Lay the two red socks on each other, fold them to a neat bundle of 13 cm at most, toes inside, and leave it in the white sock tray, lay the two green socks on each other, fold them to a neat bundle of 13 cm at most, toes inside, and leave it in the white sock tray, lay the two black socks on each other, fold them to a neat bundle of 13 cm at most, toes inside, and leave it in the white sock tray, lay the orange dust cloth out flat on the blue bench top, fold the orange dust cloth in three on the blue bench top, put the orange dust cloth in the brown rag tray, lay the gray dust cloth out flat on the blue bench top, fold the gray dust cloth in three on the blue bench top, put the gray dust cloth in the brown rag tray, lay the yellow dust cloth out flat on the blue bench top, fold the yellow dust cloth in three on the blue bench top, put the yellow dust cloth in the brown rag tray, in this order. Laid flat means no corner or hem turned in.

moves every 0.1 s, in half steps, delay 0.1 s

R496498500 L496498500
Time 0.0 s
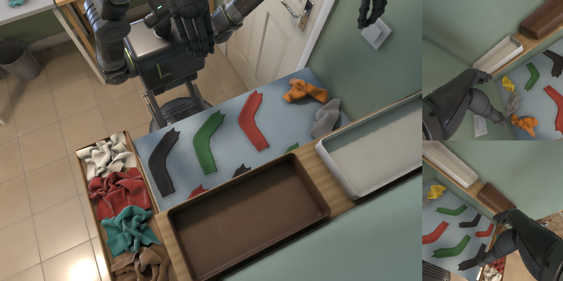C567 R489611368500600500544500410096t515488623i521606624m504606625r487607622l472604602e427623394 L583620394500600500456500590096t515512623i521394624m504394625r487393622l472396602e550633455

B500495500
B500482500
B500467500
B500460500
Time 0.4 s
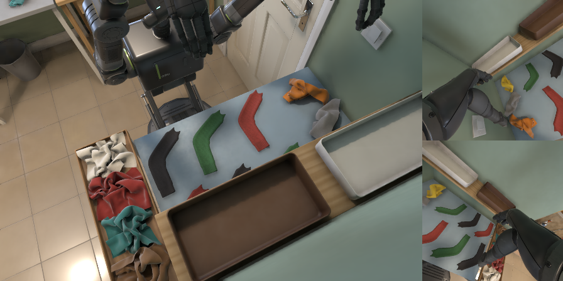C567 R484611366499600499544500410096t515488623i521606624m504606625r487607622l472604602e420623391 L579621392499600500456500590096t515512623i521394624m504394625r487393622l472396602e544633452

B500463500
B500476500
hold
hold
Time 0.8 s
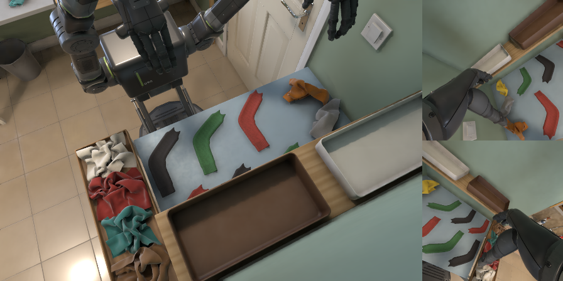C567 R469611359501600500544500410096t515488623i521606624m504606625r487607622l472604602e411623386 L563619384501600501456500590096t515512623i521394624m504394625r487393622l472396602e534633447

hold
hold
R479496492 L479490492
hold
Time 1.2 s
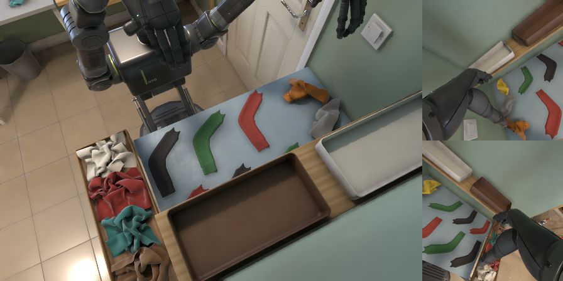C567 R474611361499600500544500410096t515488623i521606624m504606625r487607622l472604602e412623387 L569621387499600500456500590096t515512623i521394624m504394625r487393622l472396602e535633447

hold
hold
hold
hold
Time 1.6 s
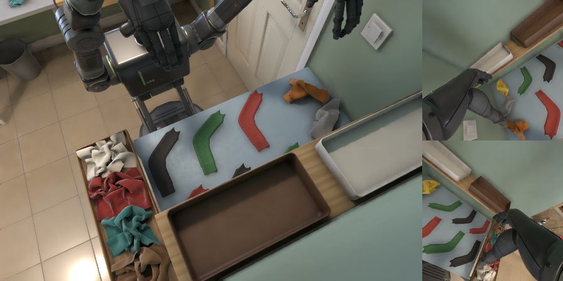C567 R472611360500600500544500410096t515488623i521606624m504606625r487607622l472604602e411623386 L567620386500600500456500590096t515512623i521394624m504394625r487393622l472396602e534633447

hold
R489516491t500505501i500495501m500495500r500495500l500497502 L486512497500502500500t500495501i500505501m500505500r500505500l500503502
R485536486500498500500t500510501i500490501m500489500r500490500l500492504 L484532496500504500500t500490501i500510501m500511500r500511500l500508504
R482558480500496500500t500511501i500488501m500488500r500488500l500491504 L484556496500506500500t500489501i500512501m500512500r500512500l500509504
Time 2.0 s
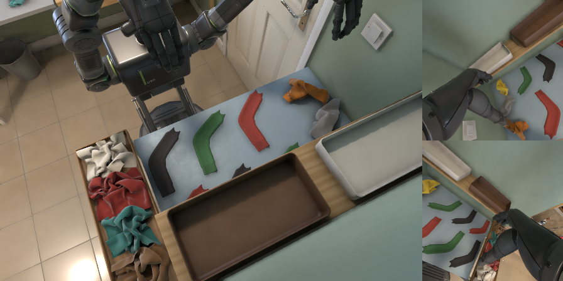C567 R472614360500600500544500410096t515491624i521602625m504604625r488604622l472603603e410623385 L566622386500600500457500590096t515509624i521398625m504396625r488396622l472397603e535634448

R480572476500496500500t500513500i500488500m500488500r500488500l501492504 L481570494500508500500t500487500i500512500m500512500r500512500l501508504
R479580472500496500500t500512500i500489500m500488500r500488500l501494503 L477578493500508500500t500488500i500511500m500512500r500512500l501506503
R477582471500496498500t500505500i500498500m500499500r500494500l500495502 L475578493500508500500t500495500i500502500m500501500r500506500l500506502
R477582471502496498500t500515500i500493500m500495500r500495500l500493502 L475576493500510500500t500485500i500507500m500505500r500505500l500507502
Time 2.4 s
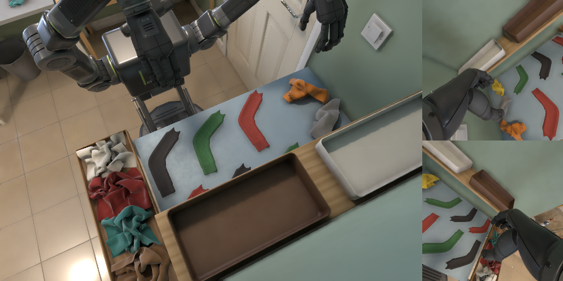C567 R469628355500600499546500411066t515506624i521587626m504588625r488588622l473593608e394624372 L563636385500600500461500592066t515494624i521413626m504412625r488412622l473407608e544642459

R475582473502496500500t500503500i500497500l500499500e443526452 L475576491500510500500t500498500i500503500l500501500
R477580471500494500500t500509500i500495500l500499500e448526458 L475576491500508502500t500491500i500505500l500500499
R479580472500494500500t500496500i500501500m500498500 L477578493500508502500t500504500i500499500m500502500
R479580472500496500500i500501500l500497500 L477578493500508500500i500499500l500502500
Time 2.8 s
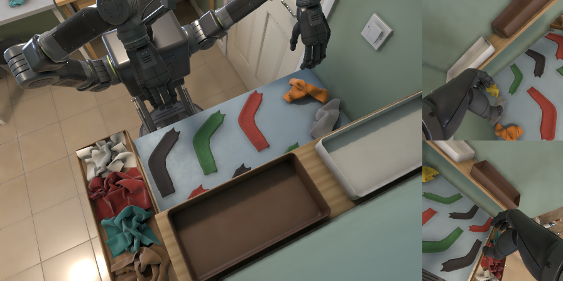C567 R465645349500600500550500413055t515514625i521583626m504585625r488585622l474584610e382629361 L558652383500600501467500594056t515486625i521417626m504415625r488415622l474415610e551651466

R477582473500496500500i500501500l499503499 L477576493500510500500i500499500l500502500
R477580471500496500500 L475576493500510500500l499496498
R477582471500496500500e461534468 L475576493498508500500
R477580471500496500500l499505498e463534472 L477576493498508500500l498493498
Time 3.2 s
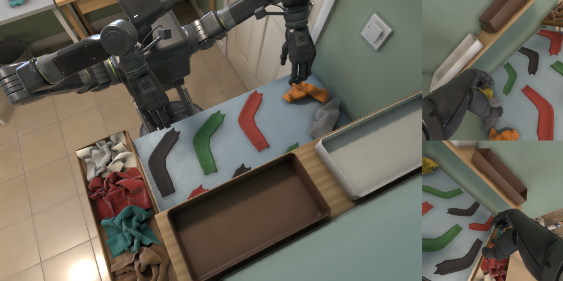C567 R460663342500600500552500415060t515510625i521584626m504585625r488585622l474583611e372638351 L554670381501600500473500596060t515490625i521416626m504415625r488415622l474418611e556662471

R477580471500496500500e465536472 L477578493500508500500
R479580472500496500500e467540470 L477578493500508500500
R479582472500496500500e469540473 L475576493500508500500
R477582471500496500500e469542475 L475578493500510502500
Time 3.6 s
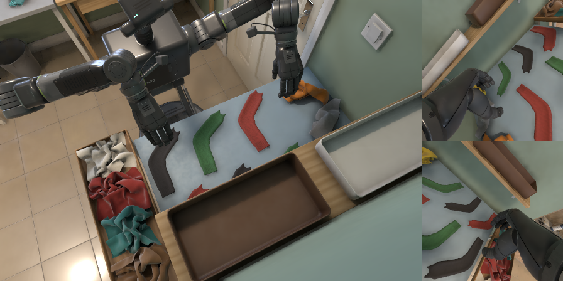C567 R457680337500600500555500416060t515510625i521584626m504585625r488585622l474583611e365646346 L549686380501600500479500598060t515490625i521416626m504415625r488415622l473417611e559669474

R477580471500496500500e468542476 L475578493500510500500
R477580471500496500500e470542479 L477576493500508500500
R477580473500496500500e470544479 L477574493500508500500
R478576476500496500500e474542481 L479572494500508500500
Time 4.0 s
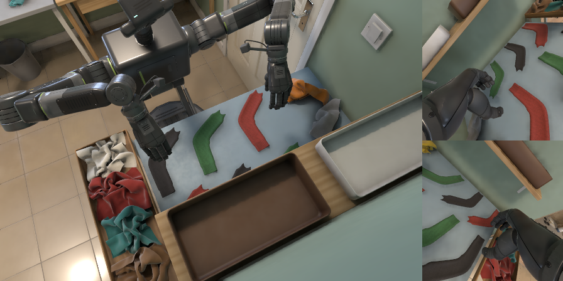C567 R452696331500600500557500418060t515510625i521584626m504585625r488585622l474583611e359654341 L545702378500600500485500599060t515490625i521416626m504415625r488415622l473417611e561676475

R482566478500496498500e475538485 L480564496500508500500
R486552482 L484550496500506500500
R487536487500498500500 L486534499
R493518493 L492518499
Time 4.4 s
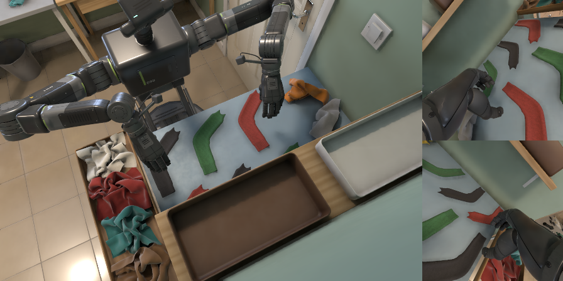C567 R450708327500600500559500419060t515510625i521584626m504585625r488585622l474583611e356661339 L542712377500600500489500599060t515490625i521416626m504415625r488415622l473417611e562679475

hold
hold
R498498502
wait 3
R496496502 L496494502
hold
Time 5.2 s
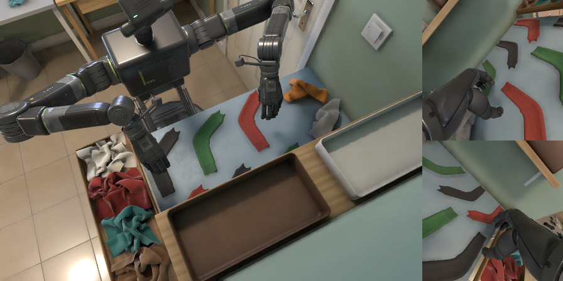C567 R450709327500600500559500419060t515510625i521584626m504585625r488585622l474583611e355661339 L542714377500600500489500599060t515490625i521416626m504415625r488415622l473417611e562679475

hold
hold
hold
L500498502
L506498503
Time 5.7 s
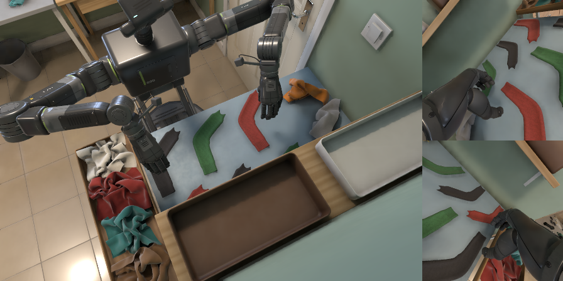C567 R449708327500600500559500419060t515510625i521584626m504585625r488585622l474583611e355661339 L542713377500600500489500599060t515490625i521416626m504415625r488415622l473417611e562679475

L513498505498496502500
L521498510498492502500
L527500513498490504500
L535502516496490504500e497524526
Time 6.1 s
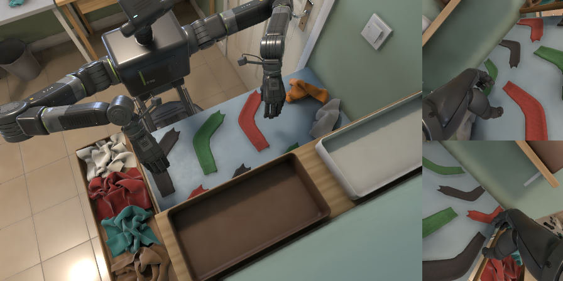C567 R449708327500600500559500419060t515510625i521584626m504585625r488585622l474583611e355661339 L545713379499600499486501599060t515490625i521416626m504415625r488415622l473417611e562681477

L540506518495488506500e495526528
L544510519495486508500e495532530
L544514519495486510500e497544528
L544518519493486511500e495552524
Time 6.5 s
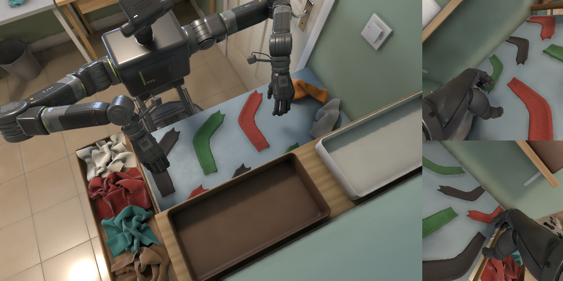C567 R449709327500600500559500419060t515510625i521584626m504585625r488585622l474583611e355661339 L553715382495600495477503597060t515490625i521416626m504415625r488415622l473417611e561687482

L542526517493486513500e496556522
L537532512492488515500e496560518
Re500506498 L530538505494490515500e497570508
L521542496492494517500e496576498
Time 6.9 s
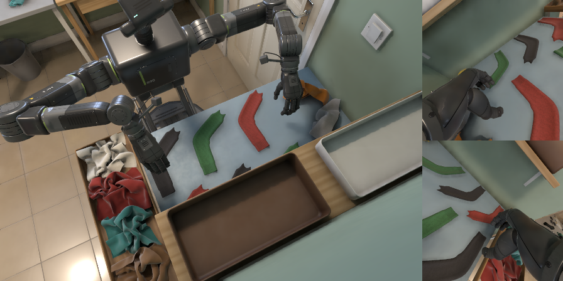C567 R449709327500600500559500419060t515510625i521584626m504585625r488585622l474583611e355662339 L562722385484598489467505594060t515490625i521416626m504415625r488415622l473417611e560701487

L510546481492498519500e500582482
L497554470492502519500e499584468
L484552458494506517500e500578458
L468546442492510517500e500572446
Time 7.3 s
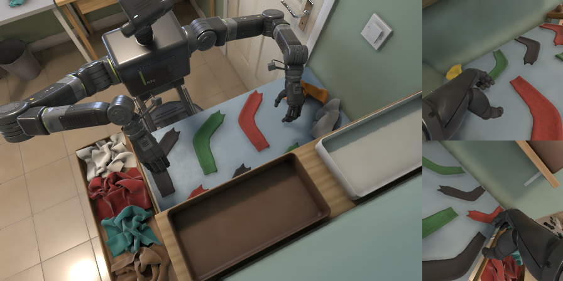C567 R449708327500600500559500419060t515510625i521584626m504585625r488585622l474583611e355662338 L563731380473595484467506594060t515490625i521416626m504415625r488415622l473417611e560713484

L455542431492516515500e501566432
L440532421493520511500e501558420
L429524414495522510500e500548409
L417516411495526506500e499536401
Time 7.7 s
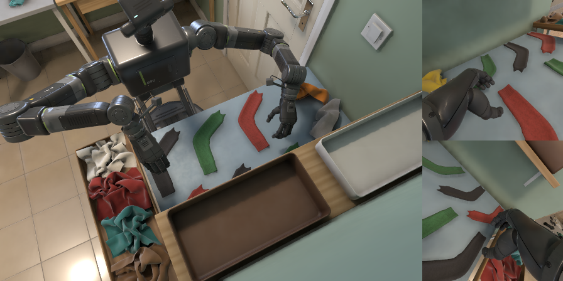C567 R449708327500600500559500419060t515510625i521584626m504585625r488585622l474583611e355661339 L551739364461591485479507598060t515490625i521416626m504415625r488415622l473417611e560729466

L407508408496530500500e497522395
L399500411496532496500e495508393
L395492414497532492500e494496391
L396488422495532487500e491486394
